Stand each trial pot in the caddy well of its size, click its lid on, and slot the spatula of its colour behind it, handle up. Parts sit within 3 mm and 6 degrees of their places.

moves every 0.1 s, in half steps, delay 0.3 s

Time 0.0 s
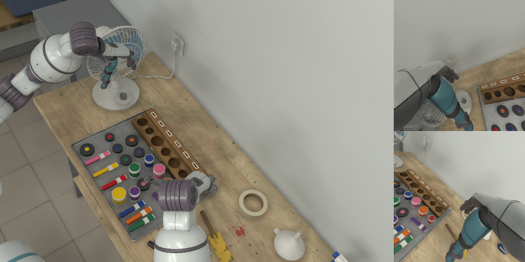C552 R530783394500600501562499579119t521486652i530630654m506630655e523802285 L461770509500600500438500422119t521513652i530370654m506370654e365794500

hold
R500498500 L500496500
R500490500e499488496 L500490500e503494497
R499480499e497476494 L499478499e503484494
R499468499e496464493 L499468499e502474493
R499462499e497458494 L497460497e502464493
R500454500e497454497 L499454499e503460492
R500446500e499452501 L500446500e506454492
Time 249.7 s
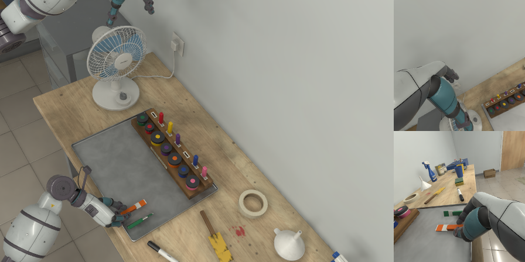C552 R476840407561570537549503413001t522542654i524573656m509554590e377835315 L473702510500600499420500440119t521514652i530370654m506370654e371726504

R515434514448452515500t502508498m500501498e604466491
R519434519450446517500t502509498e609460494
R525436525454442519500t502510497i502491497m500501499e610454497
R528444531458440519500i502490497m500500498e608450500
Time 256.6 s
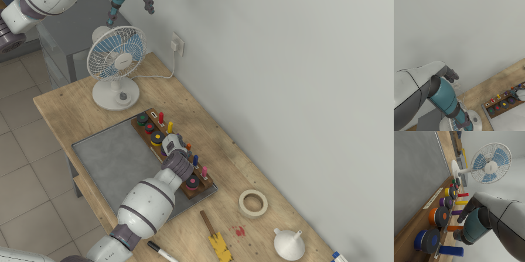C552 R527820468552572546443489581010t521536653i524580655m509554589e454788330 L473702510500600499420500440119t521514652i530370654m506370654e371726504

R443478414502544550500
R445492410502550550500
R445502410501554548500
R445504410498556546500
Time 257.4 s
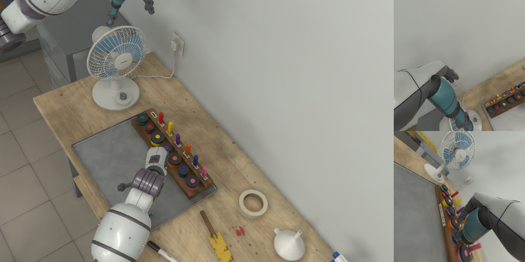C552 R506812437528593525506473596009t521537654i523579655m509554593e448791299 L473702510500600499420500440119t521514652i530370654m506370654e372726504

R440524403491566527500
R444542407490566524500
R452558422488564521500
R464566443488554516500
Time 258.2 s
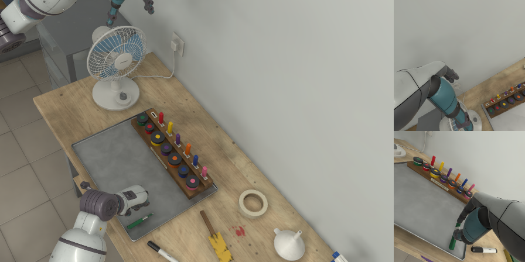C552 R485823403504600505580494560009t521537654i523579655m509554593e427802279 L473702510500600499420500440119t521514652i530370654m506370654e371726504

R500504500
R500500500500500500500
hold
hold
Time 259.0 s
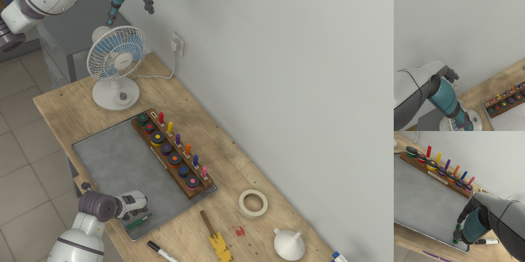C552 R484830401502600502585497553009t521537654i523579655m509554593e424805280 L473702510500600499420500440119t521514652i530370654m506370654e371726504

R502512497
R504504493
R508500491
R508500491
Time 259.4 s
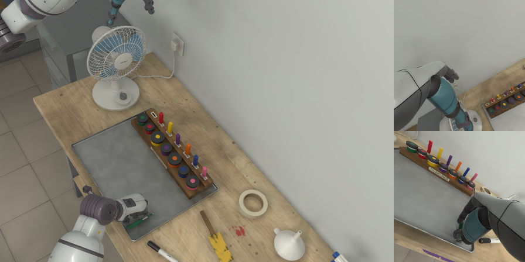C552 R484836401502600502585498553009t521537654i523579655m509554593e422806280 L473702510500600499420500440119t521514652i530370654m506370654e372726504

R509500489
R510500487
R511500486
R509502485
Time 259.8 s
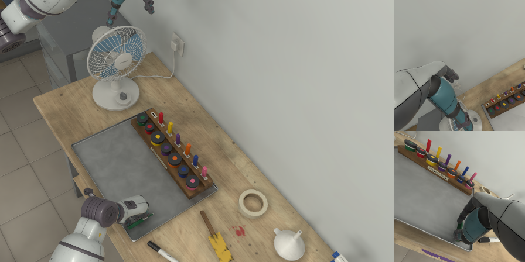C552 R485836400502600502585497553009t521537654i523579655m509554593e422806278 L473702510500600499420500440119t521514652i530370654m506370654e371726504

R509500485
R511500486
R511500486
R511500486
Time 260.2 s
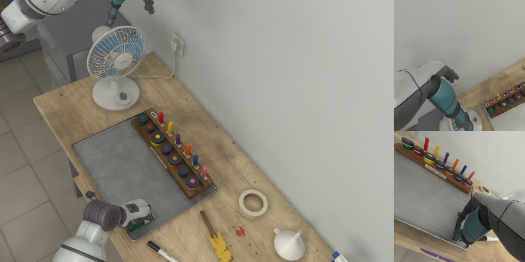C552 R487836397502600502585497553009t521537654i523579655m509554593e422804276 L473702510500600499420500440119t521514652i530370654m506370654e371726504

R505488491
R501476498
R499468502
R500470500
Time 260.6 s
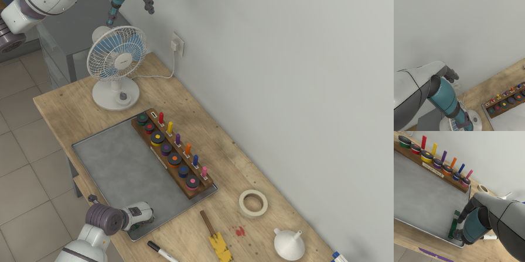C552 R489836394502600502585497553009t521537654i523579655m509554593e422803274 L473702510500600499420500440119t521514652i530370654m506370654e371726504

R500480500
hold
R500498500
hold
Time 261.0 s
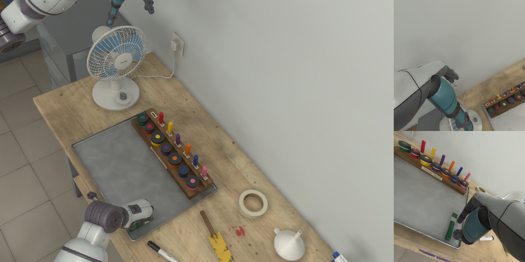C552 R489831394502600502585497553009t521537654i523579655m509554593e424801273 L473702510500600499420500440119t521514652i530370654m506370654e371726504

hold
R496478500
R489458498500504500500
R487450499505524496500
R485464498511544490500
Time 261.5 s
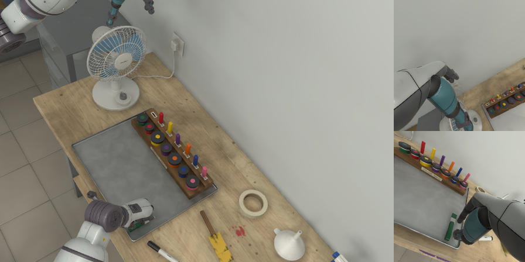C552 R489830394502600502585497553009t521537654i523579655m509554593e424801274 L473702510500600499420500440119t521514652i530370654m506370654e371726504

R483480497516560486500
R485490498517566484500
R487506499521566485500
R489518498525566485500e429566555
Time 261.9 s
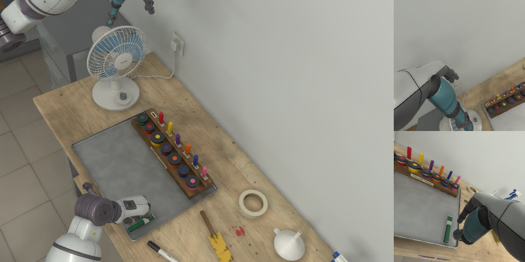C552 R487821393507600506593492535009t521537654i523579655m509554593e423803276 L473702510500600499420500440119t521514652i530370654m506370654e371726504

R490526497527564486500
R492526498531564484500
R492526498535560484500
R492526498539558486500e409550557
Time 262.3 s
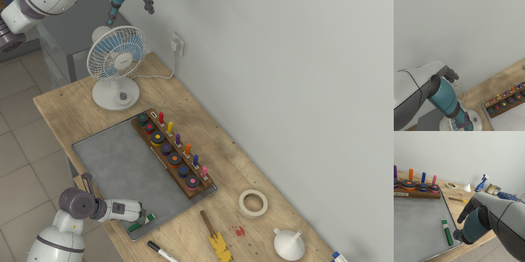C552 R485822393521596517597481488009t521537654i523579655m509554593e410817286 L473702510500600499420500440119t521514652i530370654m506370654e372726504

R492526498543556487500e410542555
R492528498546554486500e408538554
R492528498548550487500e409532553
R495526497546544490500
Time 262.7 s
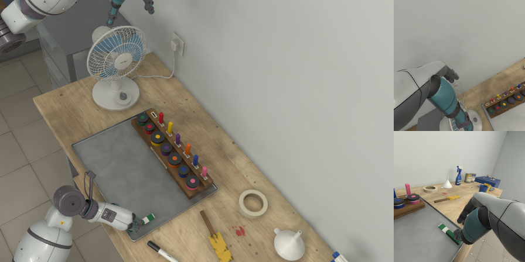C552 R485826393538588528582482445009t521537654i523579655m509554593e392828297 L473702510500600499420500440119t521514652i530370654m506370654e372726504

R497526501535532493500
R497530498521518496500
R498524499509508496500
R500512500
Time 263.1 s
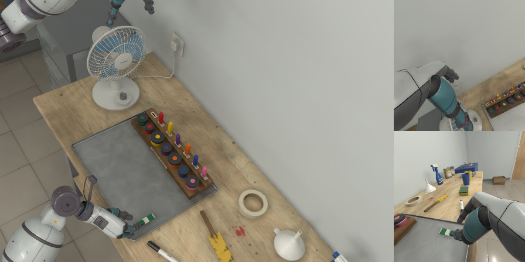C552 R484830393555573539559499419009t521537654i523579655m509554593e375835307 L473702510500600499420500440119t521514652i530370654m506370654e372726504

hold
R500502500
hold
hold
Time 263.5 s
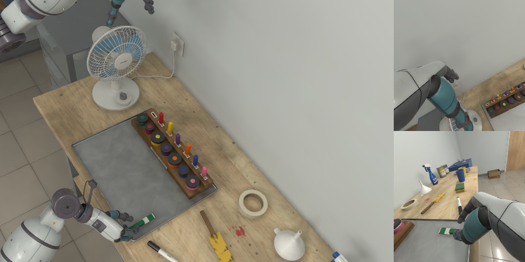C552 R484834393559570541554503416009t521537654i523579655m509554593e369836310 L473702510500600500420500440119t521514652i530370654m506370654e372726504

hold
R500518500e515496483
R502536501e514494478
R503540499e505496484
R502526501e496498495
R497514501500500500500e497500498
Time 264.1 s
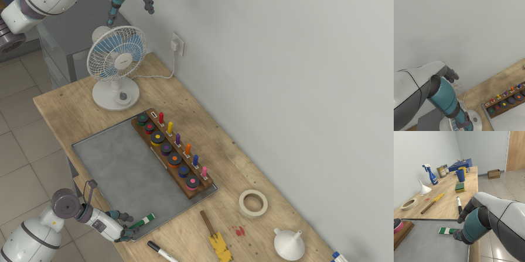C552 R484834393559570541554503416009t521537654i523579655m509554593e370836309 L473702510500600499420500440119t521514652i530370654m506370654e372726504

hold
R500504500
hold
Ri499500499
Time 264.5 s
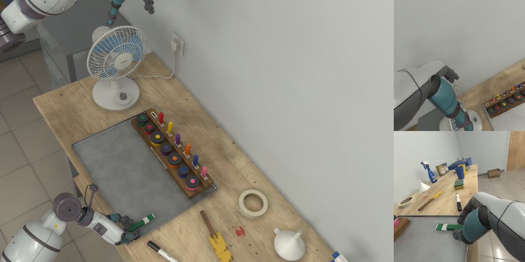C552 R484841393559570541554503416009t523537654i524579655m509554593e370835306 L473702510500600500420500440119t521514652i530370654m506370654e372726504

Rt498504500i500495500
Rt498506500i500494500
hold
Rt499507499i501492499
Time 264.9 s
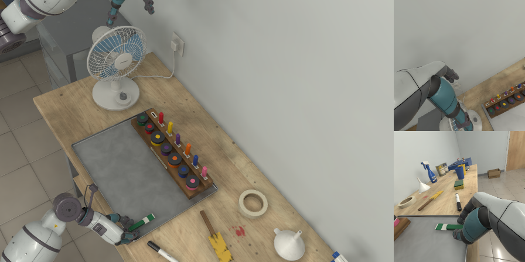C552 R484841393559570540554503416008t523537654i523579655m509554593e370835306 L473702510500600499420500440119t521514652i530370654m506370654e372726504

Rt498508499i501492499
Rt499505499i501496499
Rt499508497i501493497m500500497
Rt499509497i501492497m500499496
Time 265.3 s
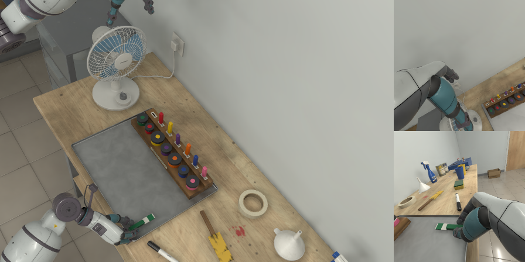C552 R484841393559570541554503416003t523540654i524574656m509554593e370835306 L473702510500600499420500440119t521514652i530370654m506370654e372726504

R502494501t498510497i501491498
R502476501i501492498m500500496
R503452502492494502500t499509498i501493498m500500496e527496505
R504430505477484503500t501506498i501494498m500500496e556490497
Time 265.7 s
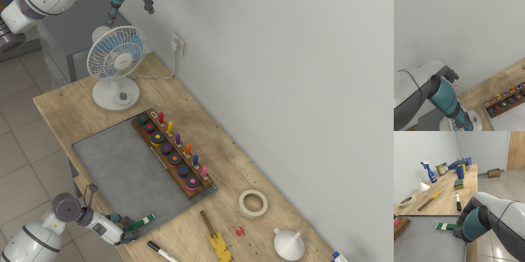C552 R484841393559570541554503416002t524541654i524573655m509553590e370835306 L473702510500600499420500440119t521514652i530370654m506370654e372726504

R505416510464470506500t502506499i501495499m500500497e586482489
R505410522453460511500i501494498m500501498e609476494
R509410536449452514500t502507498i501493498e626468504
R510414553451446515500t501508498i501492498m500501498e631460519
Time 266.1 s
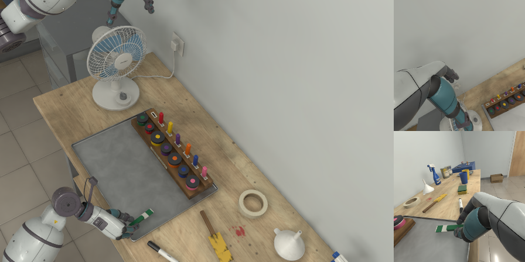C552 R484831393556574538560496420001t521542654i524573655m509553585e375835306 L473702510500600500420500440119t521514652i530370654m506370654e372726504

R508428568453442516500t501509498i501492498m500501498e627456533
R508440582457440516500t501510498i501491498m500501497e620454545
R510456595462438517500i501491497m500501497e607452551
R512472603467436515500e594452553
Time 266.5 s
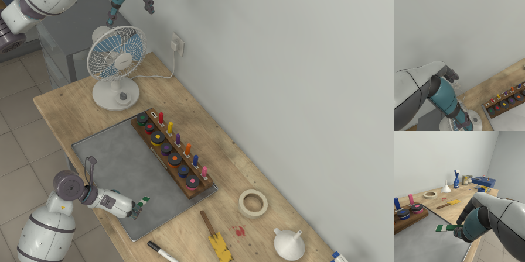C552 R485816399540588527581481444002t522542654i524573655m509554584e398829307 L473702510500600500420500440119t521514652i530370654m506370654e372726504

R512482608473432514500t502509497m500500498
R511490609477430514500
R510492611484428511500
R509490616489428507500
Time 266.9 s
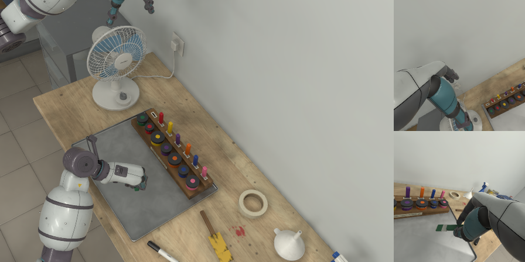C552 R486806420520597512598481494002t522542654i524573655m509556580e421819317 L473702510500600500420500440119t521514652i530370654m506370654e372726504

R508494615493426503500
R506494616497426498500
R508494615500426493500
R506494614505428489500
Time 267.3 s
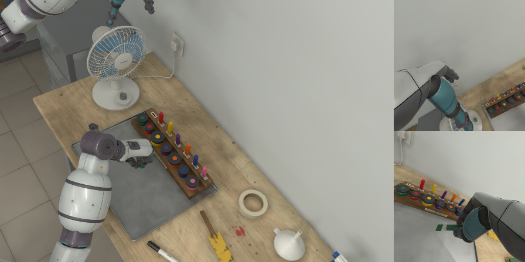C552 R488805442509599506590489543002t522542654i524573655m509555579e434810327 L473702510500600500420500440119t521514652i530370654m506370654e372726504

R505494611508428484500
R503496607509430477500
R502494604508432472500
R502496604508434467500
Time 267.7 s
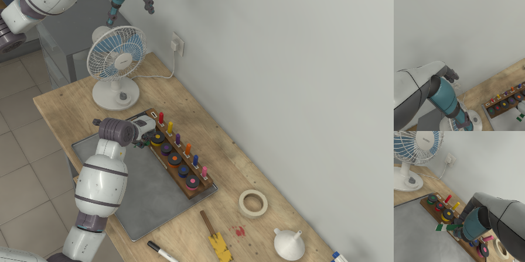C552 R489804465512599508557487581002t523542654i524573655m509555579e443802336 L473702510500600500420500440119t521514652i530370654m506370654e372726504

R501496602508436463500
R501498599506440459500
R502500597504442455500
R502500597501444452500
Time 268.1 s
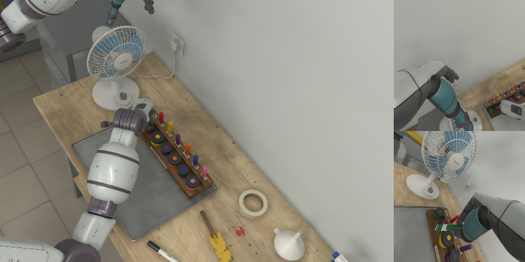C552 R490802486526595519510477597002t523542654i524573655m509555579e449794344 L473702510500600500420500440119t521514652i530370654m506370654e372726504

R502508590501450452500
R500520577500456453500
R500530558500466462500
R500534535498478476500
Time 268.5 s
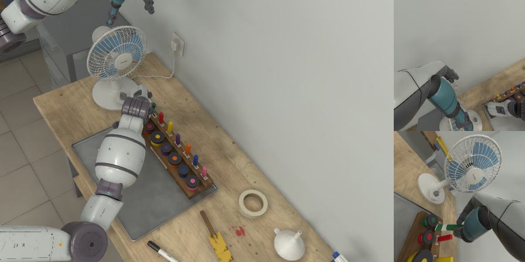C552 R492802506544583534465482592002t523542654i524573655m509555579e453785355 L473702510500600500420500440119t521514652i530370654m506370654e372726504

R499528518500490488500
R499518506t502508498i501493498
Rt501506499i501495499m500500501
R500500500m500500503
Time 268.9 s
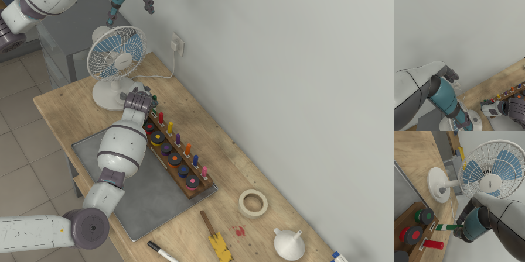C552 R492807516554572543444493582002t523542654i524573655m509555579e453780364 L473702510500600499420500440119t521514652i530370654m506370654e372726504

Rm500499504
Rm500499504
hold
R500502500
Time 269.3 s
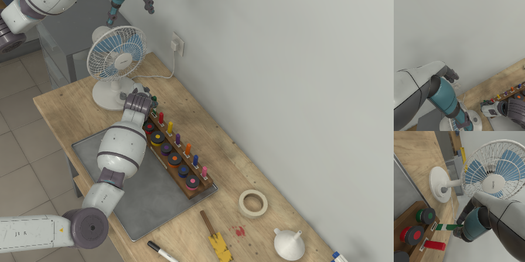C552 R492808517555572544443493582002t523542654i524574656m509555581e452781365 L473702510500600500420500440119t521514652i530370654m506370654e372726504

R500508500502498501500
R500514500503496502500
R500516500
R502512501
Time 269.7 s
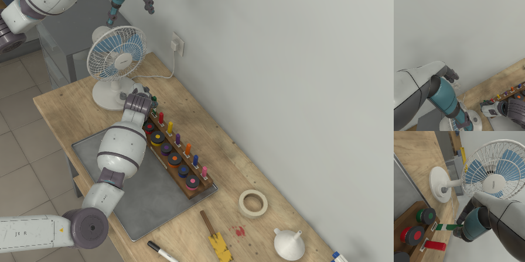C552 R492808517554572544443493582002t523542654i524574656m509554584e452781365 L473702510500600499420500440119t521514652i530370654m506370654e372726504

R500508500
R500506500m500500501
hold
R500502500
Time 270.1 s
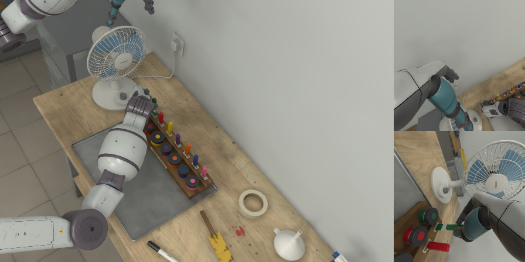C552 R492811517553571546442492581002t523542654i524574656m509554584e452782364 L473702510500600499420500440119t521514652i530370654m506370654e372726504

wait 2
R500526500
R500548500
R500550500
R502524501
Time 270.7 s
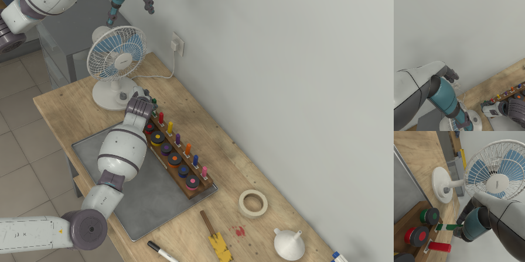C552 R492812517553571546442492581002t523542654i524574656m509554585e451783364 L473702510500600499420500440119t521514652i530370654m506370654e372726504

R500508500
R498504499
hold
hold
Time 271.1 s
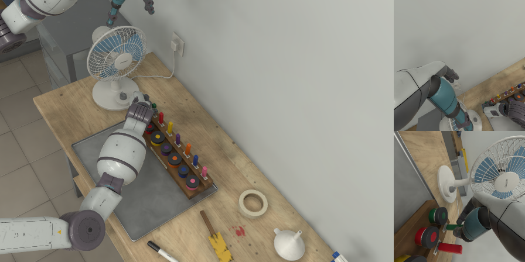C552 R492820517553571546442492581002t523542654i524574656m509554585e450785364 L473702510500600499420500440119t521514652i530370654m506370654e372726504

hold
Rt500503499i500497499
Rt501500500i500499500
R500500500t500499500i500501500
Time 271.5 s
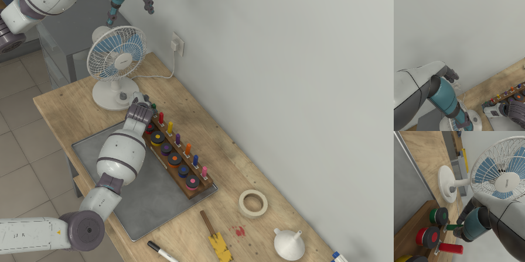C552 R492820517553571546442492581002t523542654i524574656m509554585e449785364 L473702510500600500420500440119t521514652i530370654m506370654e372726504

hold
Rt500499500i500501500
Rt500499500i500502500
Rt500495500i499506500
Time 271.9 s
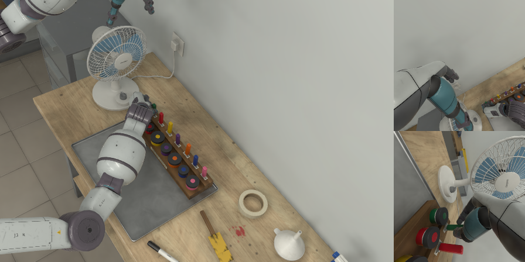C552 R492820517553571546442492581004t522541654i524575656m509554585e449785364 L473702510500600499420500440119t521514652i530370654m506370654e372726504

Rt500493499i499507499m500500503
Rt500491499i499508499
Rt499490499i499509499
Rt499491500i499509500m500500503
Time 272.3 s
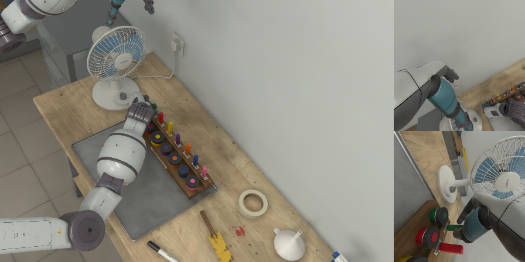C552 R492820517553571546442492581008t522538654i523579656m509554585e449785364 L473702510500600499420500440119t521514652i530370654m506370654e372726504

Ri499506500
Rm500500503
Rm499500503
hold
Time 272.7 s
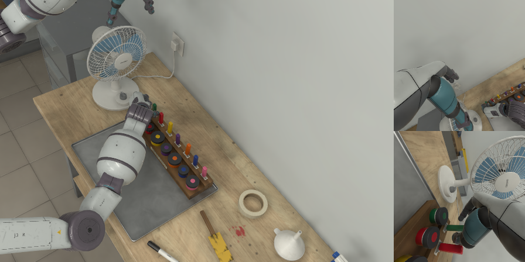C552 R492820517553571546442492581024t521527653i522589655m509554589e449785364 L473702510500600499420500440119t521514652i530370654m506370654e372726504

Rm500500502
R496494495
R486480489
R472458476
R456432464
R448416454
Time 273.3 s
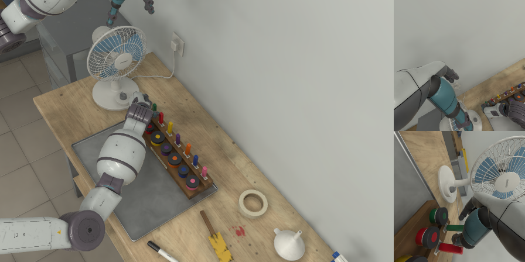C552 R492820517553571546442492581027t521525653i522591655m509554593e450785364 L473702510500600499420500440119t521514652i530370654m506370654e372726504

R441410450
R445420455
R456434464
R471456478e514486481
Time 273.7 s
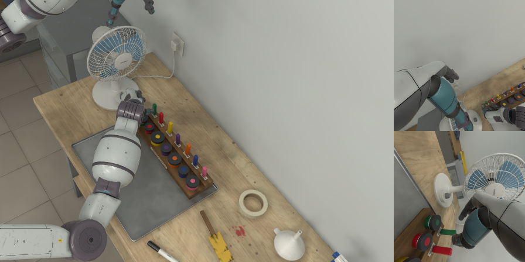C552 R484807510554571546442492581027t521525653i522591655m509554593e452785356 L473702510500600499420500440119t521514652i530370654m506370654e372726504

R487480490e511490490
R497496498e504496498
R500502500
hold
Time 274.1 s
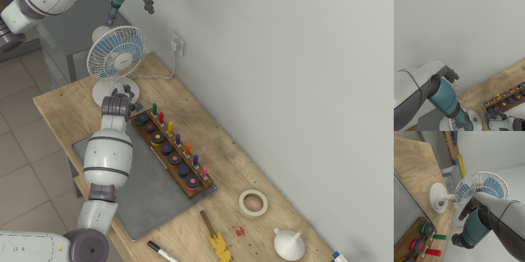C552 R475794503554571546442492581027t521525653i522591655m509554593e455784349 L473702510500600499420500440119t521514652i530370654m506370654e372726504

hold
hold
hold
hold
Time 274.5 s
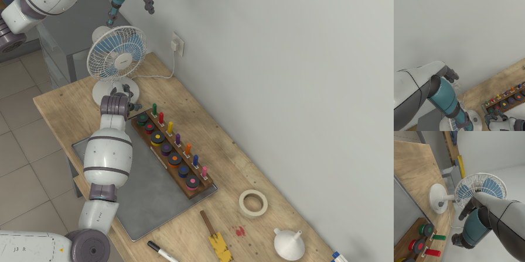C552 R475793503553571546442492581027t521525653i522591655m509554593e455783349 L473702510500600499420500440119t521514652i530370654m506370654e372726504

hold
hold
hold
hold
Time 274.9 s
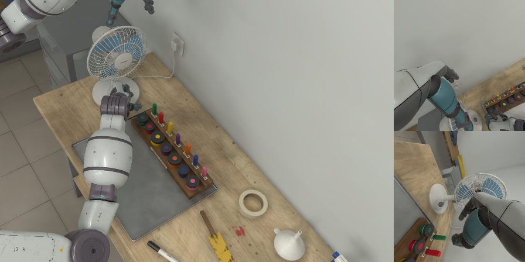C552 R475793502553571546442492581027t521525653i522591655m509554593e455783349 L473702510500600499420500440119t521514652i530370654m506370654e372726504

hold
hold
hold
hold
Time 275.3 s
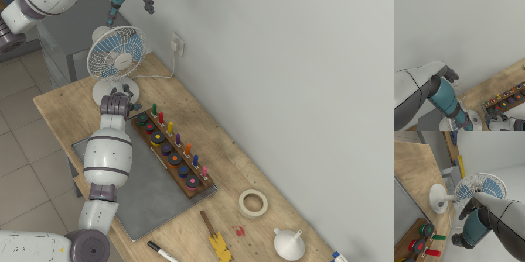C552 R475793502553571546442492581027t521525653i522591655m509554593e455783349 L473702510500600499420500440119t521514652i530370654m506370654e372726504

done
